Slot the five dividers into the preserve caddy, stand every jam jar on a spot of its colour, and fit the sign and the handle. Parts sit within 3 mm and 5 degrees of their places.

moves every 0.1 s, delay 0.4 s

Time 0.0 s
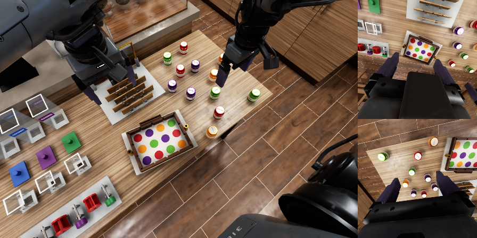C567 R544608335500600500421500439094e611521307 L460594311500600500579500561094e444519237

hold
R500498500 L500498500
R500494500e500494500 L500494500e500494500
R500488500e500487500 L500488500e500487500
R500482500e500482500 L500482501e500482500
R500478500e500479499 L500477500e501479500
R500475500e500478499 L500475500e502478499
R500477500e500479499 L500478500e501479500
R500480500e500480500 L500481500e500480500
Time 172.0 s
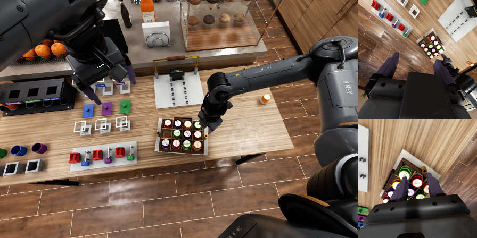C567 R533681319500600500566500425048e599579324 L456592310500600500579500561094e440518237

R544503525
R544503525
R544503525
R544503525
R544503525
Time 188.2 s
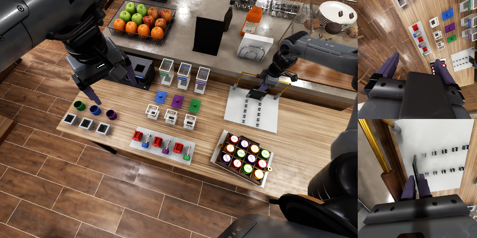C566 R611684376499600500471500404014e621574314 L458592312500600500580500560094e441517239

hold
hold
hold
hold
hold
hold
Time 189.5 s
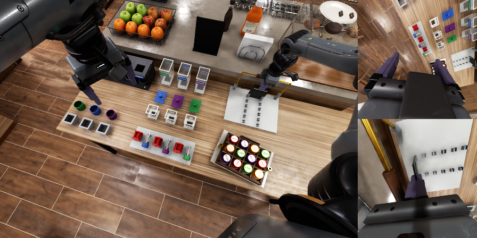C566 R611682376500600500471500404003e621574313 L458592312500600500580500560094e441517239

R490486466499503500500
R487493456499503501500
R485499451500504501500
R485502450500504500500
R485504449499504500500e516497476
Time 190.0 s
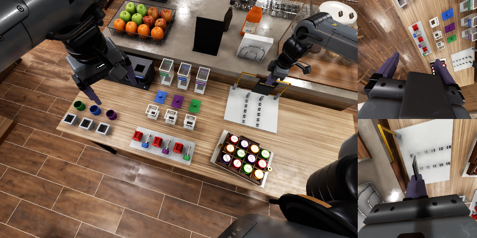C566 R610664371501600501469501405003e630568306 L458592312500600500580500560094e441517239

R485504449499504501500e514498475
R484503450500504501500e511498477
R485504449500504500500
R485505450499503500500
R485507452499503500500
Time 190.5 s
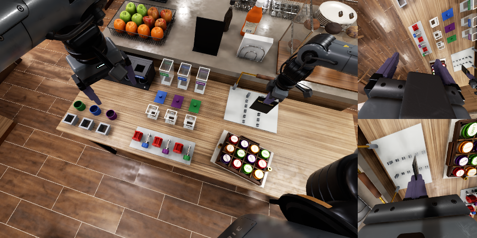C566 R601663342501600500462500408003e641564291 L458592312500600500580500560094e441517239

R488512460499503500500
R491516471500503500500
R495516485
R499515495
R500509500
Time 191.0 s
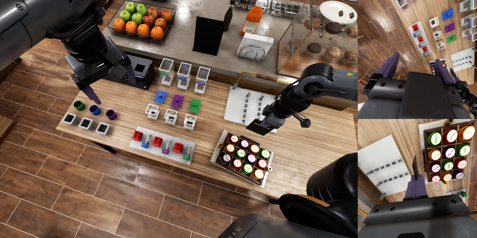C566 R594667313501600500455500411003e648563279 L459593311500600500580500560094e443519238

hold
hold
hold
hold
hold
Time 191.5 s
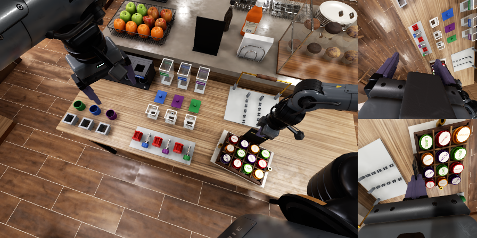C566 R592674307501600500453500412003e647563281 L459593311500600500580500560094e443519238

hold
R500501500
R500503500
R500504500500501501500
R500504499
R500503499500500500500
R500502501
R500502501
R500502500
R500503500e501504499
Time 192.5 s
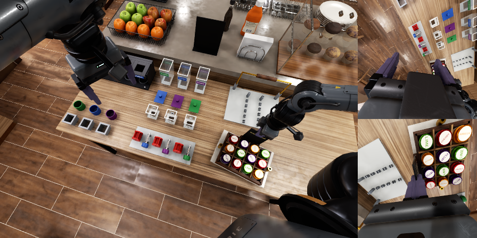C566 R592676307500600500452500412003e647563281 L459593311500600500580500560094e443519238

R500505500
R500505500
R500505500
R500505500
R500506500
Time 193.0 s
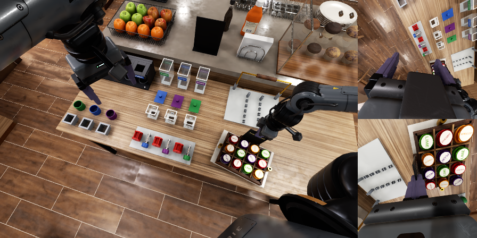C566 R592677307500600500453500412003e646564281 L459593311500600500580500560094e443518238

R500506500
R500505500
R500505500
R500505500
R501505500
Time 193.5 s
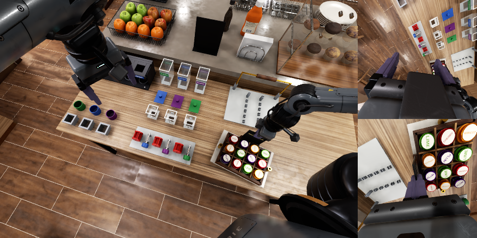C566 R591679309500600500453500412003e644564285 L458592312500600500580500560094e441517239

R501504500
hold
hold
R500500499
hold
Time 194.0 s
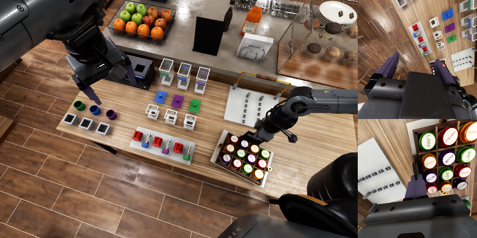C566 R591682309500600500453500412003e643564287 L458591312500600500580500560094e441517239

R500500500
hold
R500500500500500500523
hold
hold
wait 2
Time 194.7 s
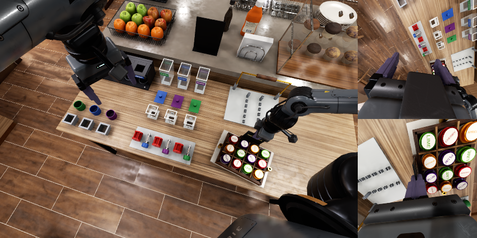C566 R591682308500600500453500412003e643564287 L458591312500600500580500560094e441517239

hold
hold
hold
hold
hold
R500491500500500500512
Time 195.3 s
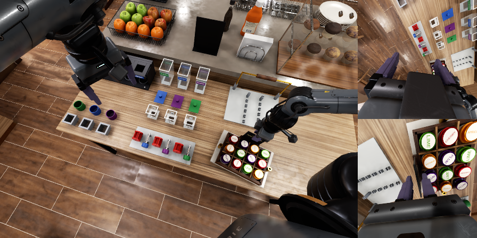C566 R591682308500600500453500412026e643564287 L458591312500600500580500560094e441517239

R501482501
R502475505500499500500
R503472511500498500500
R507475523500498500500
R511480535499497500500
R513486543500497500500
R514490547500497500500e494506514
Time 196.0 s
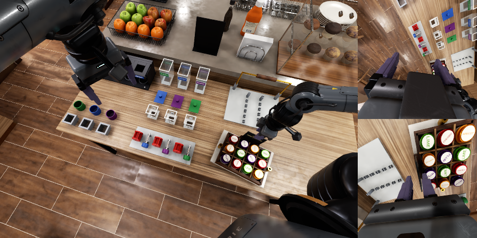C566 R591677309500600500453500412027e645562282 L458592312500600500580500560094e441517239

R515493549500497499500e492508518
R514493550500496500500
R514493550500496500500
R515493550501497499500
R515494549501497499500
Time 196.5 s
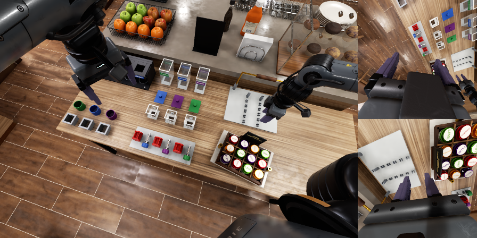C566 R597665329500600500458500409038e645563284 L458592312500600500580500560094e441517239

R516494549500497500500
R515494550500497500500
R514495549501497500500
R513500543501497499500
R512506536501497499500
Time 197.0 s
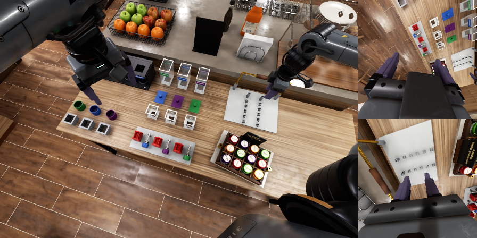C566 R605661357500600500464500407038e637565297 L458592312500600500580500560094e441517239

R507510522
R504512509
R502508502
hold
hold
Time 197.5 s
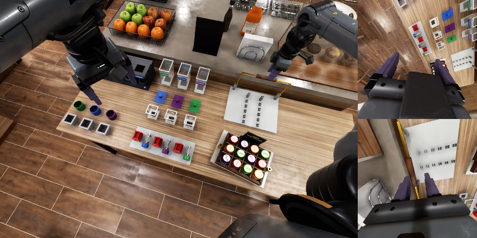C566 R613660381499600500470499405038e623570313 L458592312500600500580500560094e441517239

hold
hold
hold
hold
R500506501
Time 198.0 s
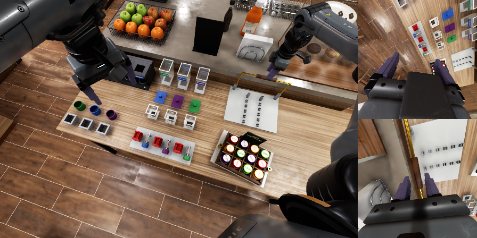C566 R614664384500600500470500404038e620571315 L458592312500600500580500560094e441517239

R500513501
R499517500
R500517500500499500500
R500515500
R500511500
R500506500
hold
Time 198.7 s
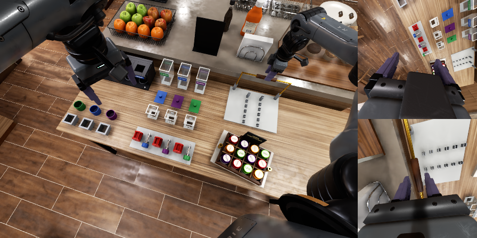C566 R614668384500600500470500404038e619573316 L458592312500600500580500560094e441517239

hold
hold
R500500500500500500462
hold
hold
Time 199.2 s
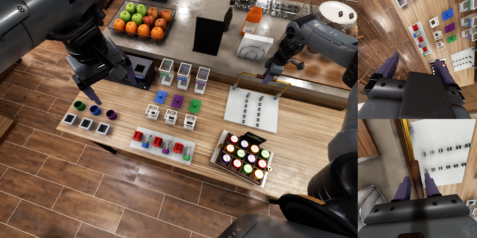C566 R614673384500600500471500404038e617574316 L458592312500600500580500560094e441517239

hold
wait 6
R500491500
R500481500
R501471501
R500466500
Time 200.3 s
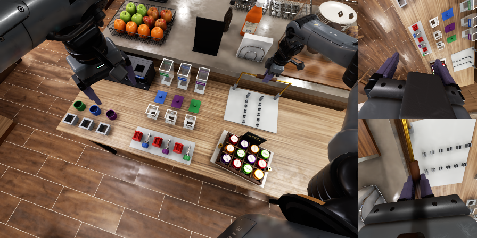C566 R614673384500600500471500404019e617574316 L458592312500600500580500560094e441517239

R500473500
R500485500
R500494500
hold
hold
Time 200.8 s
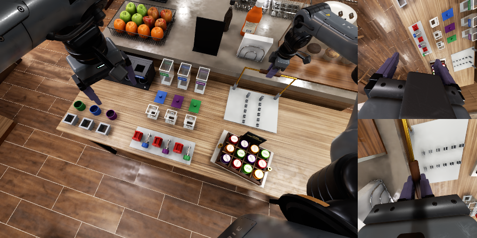C566 R614662384500600500471500404019e620571314 L458592312500600500580500560094e441517239

hold
B499504498
B497515494
R499500499 B494530488
B491543483
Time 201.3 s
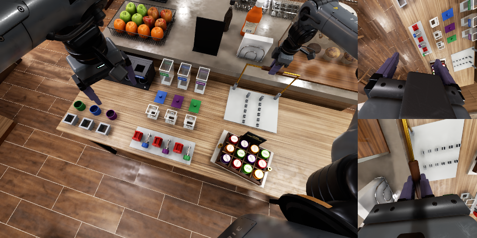C566 R614658384500600500471500404019e621570314 L458592312500600500580500560094e441517239

B489551480
B488553479
B489550479
B491542482
B494529488
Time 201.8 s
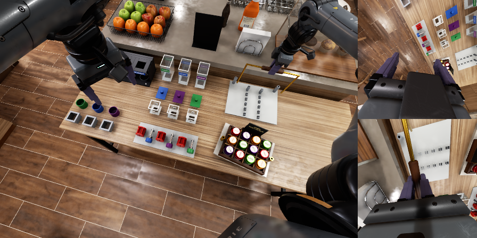C566 R613660382500600500471500404019e621572315 L457594311500600500580500560094e441519239

B498513495
hold
hold
hold
hold
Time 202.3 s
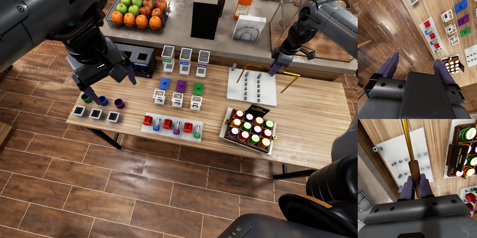C567 R610661383500600500471500404019e618572315 L454594313500600500580500560094e437520240

hold
R499490497
R498482492500501500500
R495482482
R490486471500501500500
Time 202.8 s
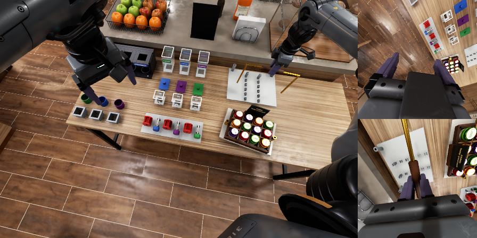C567 R610661384500600500471500404019e617572315 L454594313500600500580500560094e437520240

R487492460500502500500
R485498453
R484501449499502501500
R483502449499502501500
R483503448499502500500
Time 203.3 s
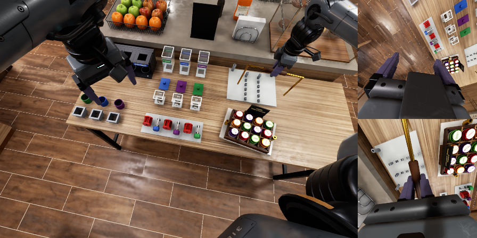C567 R607653374500600501469501405019e625569308 L454594313500600500580500560094e437520240

R482504448500502500500e513487475
R483505448500502501500e510485477
R484507450499502501500e509490480
R487511460
R490515472500501500500
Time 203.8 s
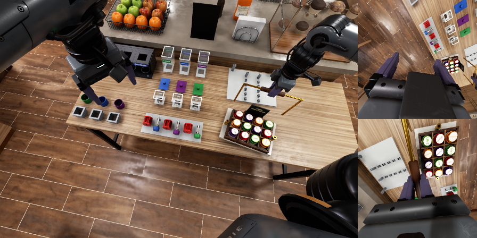C567 R597654346500600501466501406019e637565291 L454594313500600500580500560094e437520240

R495517484
R498515495
R500508500
hold
hold
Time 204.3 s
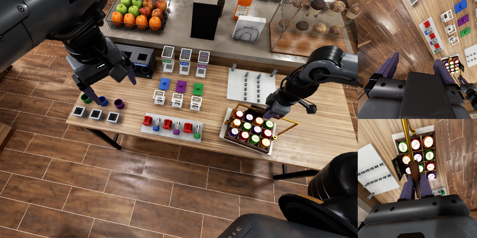C567 R590660324500600501463501407019e641560282 L454594313500600500580500560094e437520240

hold
R500500500
hold
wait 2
R500500501
R500502501
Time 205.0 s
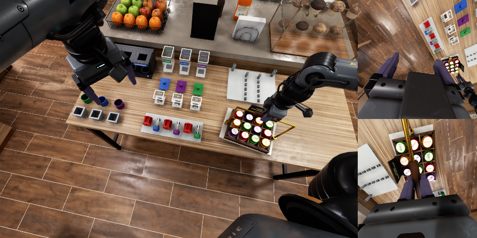C567 R590664324500600501463501407019e641560283 L454594313500600500580500560094e437520240

R499504500
R499504499
R500502500
R501501501
R500502501
R500502500
R500503499
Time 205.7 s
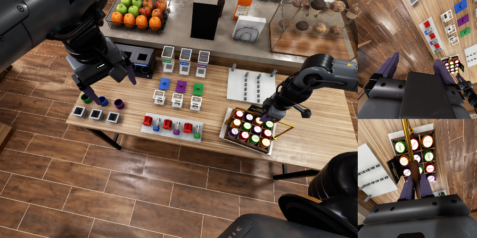C567 R590665324500600501463501407019e641561284 L454594313500600500580500560094e437520240

R500504500
R500505500
R500505500
R500504500
R500504500
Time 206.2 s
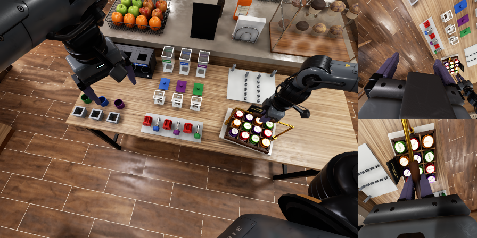C567 R590667324500600501463501407019e640561285 L454594313500600500580500560094e437520240

R500505500
R500505500
R500505500
R500505500
R500505500
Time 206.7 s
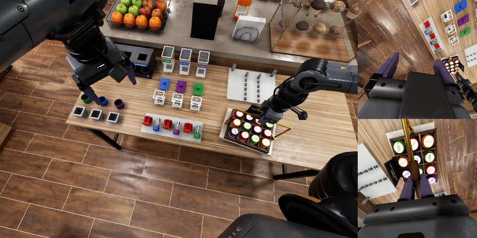C567 R590670324500600501463501407019e640561286 L454594313500600500580500560094e437520240

R500505500
R500505500
R501503500
hold
hold
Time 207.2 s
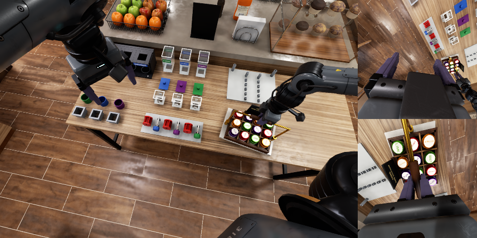C567 R590673324500600501463501407019e639562288 L454594313500600500580500560094e437520240

R500500500
hold
hold
hold
hold
hold
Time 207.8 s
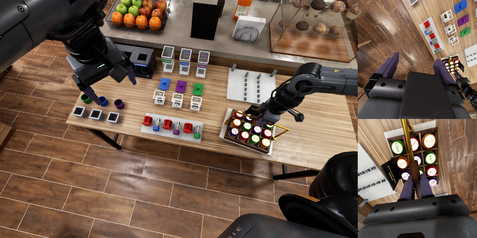C567 R590674324500600500463500407019e639562288 L454594313500600500580500560094e437520240

hold
hold
R500499500500500500510
R500500500500500500505
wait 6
R500493500500500500540
R500485500500500500540
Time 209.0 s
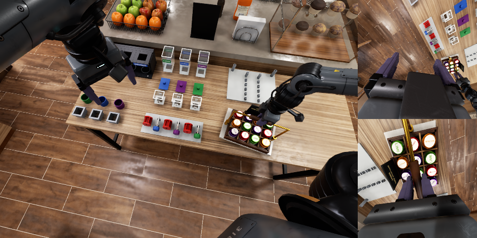C567 R590674324500600501463501407024e639562288 L454594313500600500580500560094e437520240

R501478501500501500540
R502474500500500500540
R507476499500500500540
R513480497500500500540
R521481496500500500540
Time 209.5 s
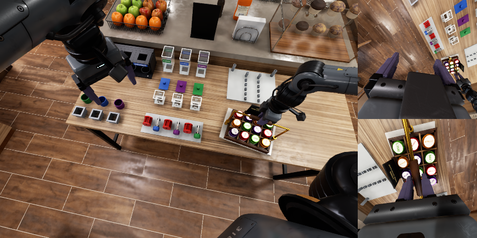C567 R590670324500600501463501407024e639561287 L454594313500600500580500560094e437520240

R528481495500500500530e509491470
R532484494
R531488494
R522495496
R512502498
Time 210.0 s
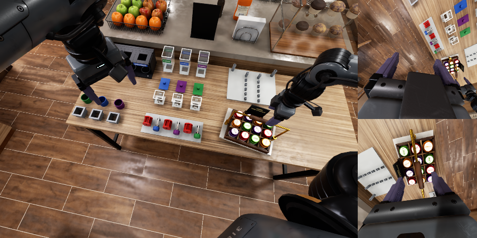C567 R594659323500600501462501407071e643556277 L454594313500600500580500560094e437520240

R505503499
hold
hold
hold
hold
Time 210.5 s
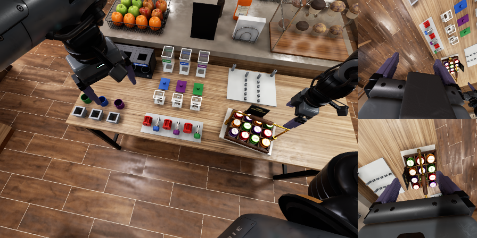C567 R609653320500600501463501407094e646552265 L454594313500600500580500560094e437520240

hold
hold
hold
hold
hold
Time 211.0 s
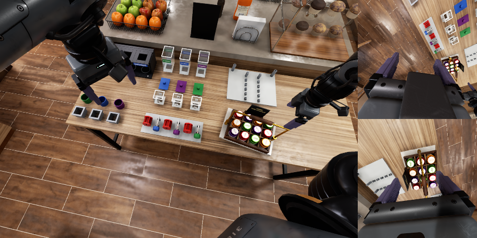C567 R609653320500600501462501407094e646552264 L454594313500600500580500560094e437520240

hold
hold
hold
hold
hold
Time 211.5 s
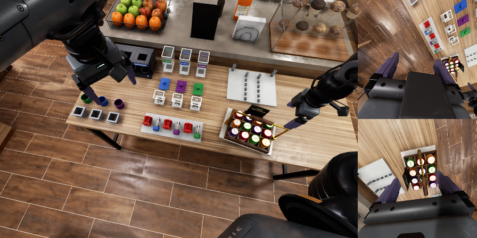C567 R609653320500600501462501407094e646552264 L454594313500600500580500560094e437520240

done
